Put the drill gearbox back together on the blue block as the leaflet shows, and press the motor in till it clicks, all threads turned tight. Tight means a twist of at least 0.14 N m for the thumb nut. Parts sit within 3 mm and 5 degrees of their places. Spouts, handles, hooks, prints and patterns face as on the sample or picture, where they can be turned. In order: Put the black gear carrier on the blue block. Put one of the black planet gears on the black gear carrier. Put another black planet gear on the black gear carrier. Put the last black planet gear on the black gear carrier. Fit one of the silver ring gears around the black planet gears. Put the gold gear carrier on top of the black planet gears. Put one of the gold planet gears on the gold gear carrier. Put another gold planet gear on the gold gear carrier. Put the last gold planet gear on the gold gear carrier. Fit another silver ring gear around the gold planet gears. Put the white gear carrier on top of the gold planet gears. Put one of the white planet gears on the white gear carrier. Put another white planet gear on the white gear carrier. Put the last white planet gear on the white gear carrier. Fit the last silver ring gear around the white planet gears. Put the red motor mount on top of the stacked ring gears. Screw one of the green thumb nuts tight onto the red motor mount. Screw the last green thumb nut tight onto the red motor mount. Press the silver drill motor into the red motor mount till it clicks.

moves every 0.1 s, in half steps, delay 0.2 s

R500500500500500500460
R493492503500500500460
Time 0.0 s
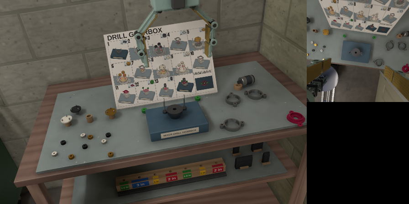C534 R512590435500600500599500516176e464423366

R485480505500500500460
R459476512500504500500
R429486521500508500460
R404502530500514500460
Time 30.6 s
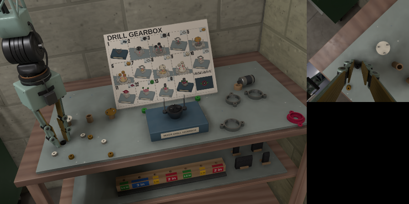C534 R405650427500600500567500574028e405449411

hold
hold
R500500502500500500493
hold
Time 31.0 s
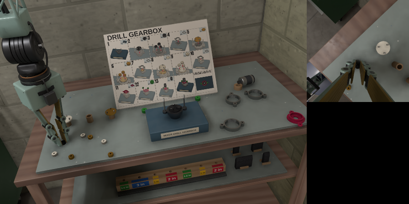C534 R405650427500600500567500574015e405449410

R500500500
hold
R500498500
R500482500
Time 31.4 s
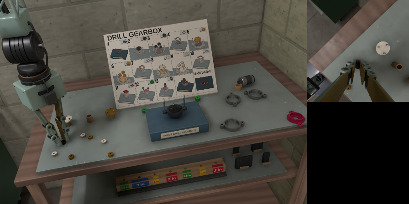C534 R405650427500600500567500574015e405449410

R502460500
R514428501500504500500
R530410504500508500500
R559408510498514502500
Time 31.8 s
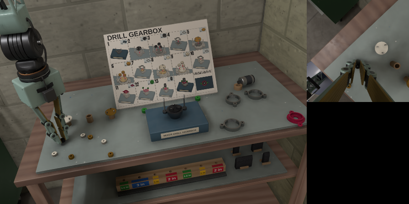C534 R405646427500600500567500574015e405445407

R586424517498520502500
R610446521498524500500
R620466523498526498500
R628478525499528496500
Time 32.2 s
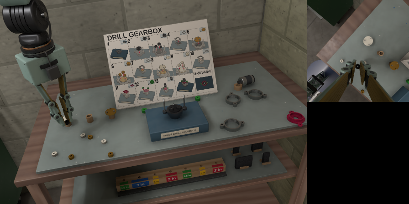C534 R417628429499600501574500567015e415431393

R630482523499528496500
R628482523501526496500
R630482523501526496500
R630482523499526496500
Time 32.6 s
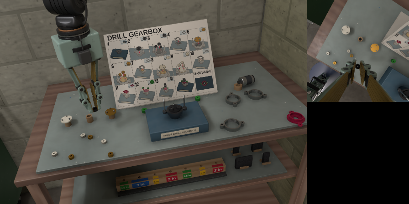C534 R439622434498600500584502554015e433429388

R628484523499526496500
R628484523501526494500
R628484523501526494500
R626488522499524496500
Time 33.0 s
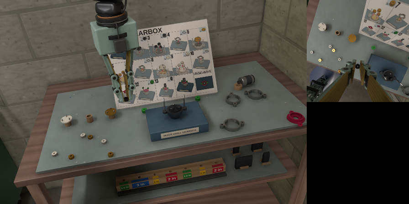C534 R470617439498600499594503535015e449430385

R620498521499520496500
R598514519501512496500
R573530514
R541552508501502494500
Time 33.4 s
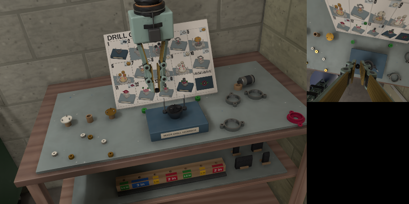C534 R496614444498600499598502518015e463435383

R514564503
R500558500
R498540498
R500516500
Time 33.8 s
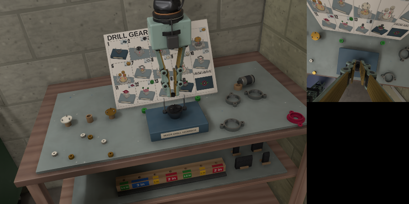C534 R506623446499600499599501516015e471443388

hold
hold
hold
R500504498
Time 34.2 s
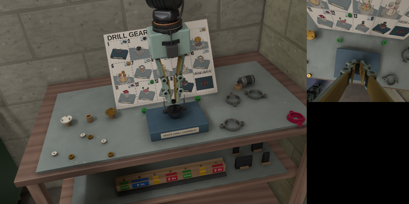C534 R506628446500600500599500516015e472446390

R498508498
R500510498
R500508500
R500508500
R500506500
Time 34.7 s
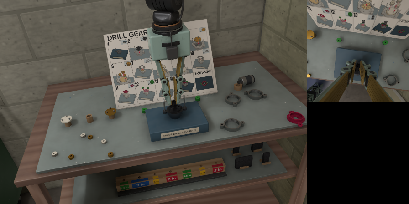C534 R506630446500600499599500516015e472447391

R500506500502500500500
R500506500
hold
R500500500
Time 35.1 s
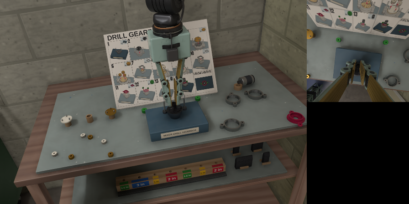C534 R506631446500600499599500516015e473448391

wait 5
R500500500500500500510
R500500500500500500504
hold
hold
hold
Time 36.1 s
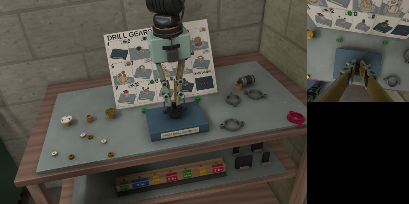C534 R506632446500600500599500516017e473448391

hold
hold
R500488500
R500472500
R500450500
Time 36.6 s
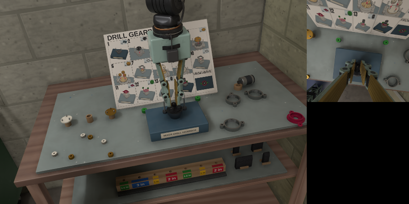C534 R506632446500600500599500516019e473448391

R500434500
R513434494498498500500
R533448490498494500500
R564472484500480502500
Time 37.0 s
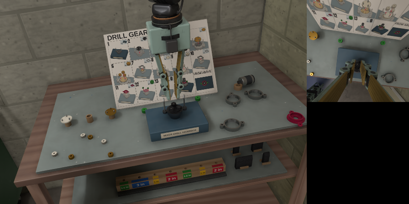C534 R506622446500600501599500516019e470441387

R593490473500462502540
R612506469500448500540
R616514468500440500540
R614526467500438498540
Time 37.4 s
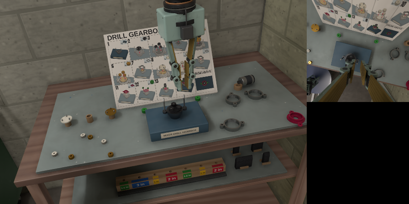C534 R518614442500600500595500531019e475439380

R612542467500438498530
R595564472501440496500
R576588478501442496500
R549596487501456494500
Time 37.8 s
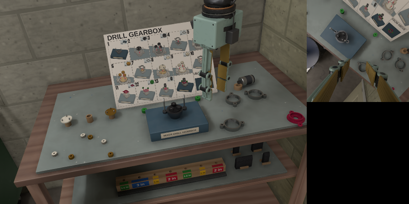C534 R540618436498600500576501565060e491447377

R526590493501474494500
R507566497501488494500
R502544500
R498522500
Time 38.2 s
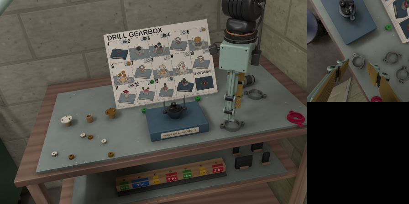C534 R555638432498600500545501589069e504462380

R498508500
hold
hold
R500500502
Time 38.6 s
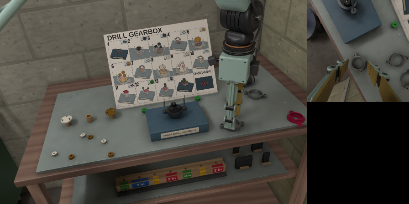C534 R555644431500600500544500590069e505465382

R500512502
R500524500
R500526500
R500520500
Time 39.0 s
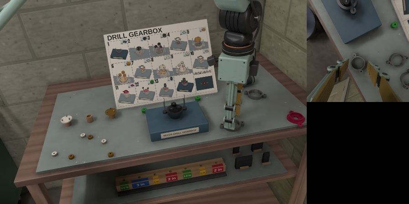C534 R555645432500600500544500590069e505466382

R500512500
hold
hold
R500500500500500500482
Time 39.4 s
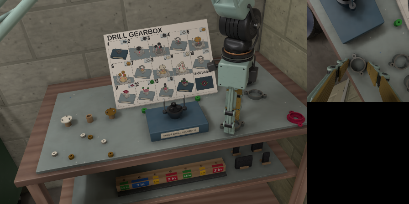C534 R555650432500600500544500590069e506469383

hold
hold
hold
hold
